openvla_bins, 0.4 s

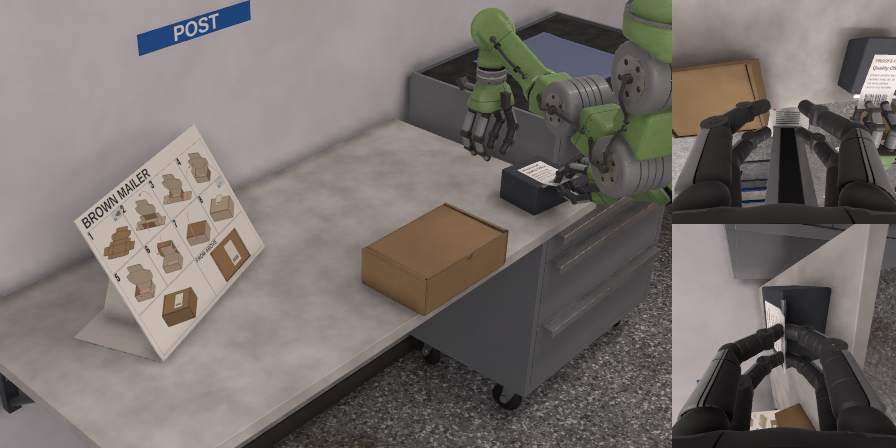R 508 -96 2268, -57 -6 82, 23 95 22, 0, tips 19 -5 145, 18 5 145, -18 4 145, -18 -6 145. L 316 -156 2117, 4 88 48, 79 -32 52, 30, tips 18 23 146, 18 -23 147, -18 -23 147, -18 22 146. Base. Camera 1161, 0 -86 -51

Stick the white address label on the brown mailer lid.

134 100 101 128 128 128 0 128 128 128 128 128 128 128 128 128 128 128 128 128 128 128 128 128 128 60 128 128 128 128 128 128 128 128 128 128 128 128 128 128 128
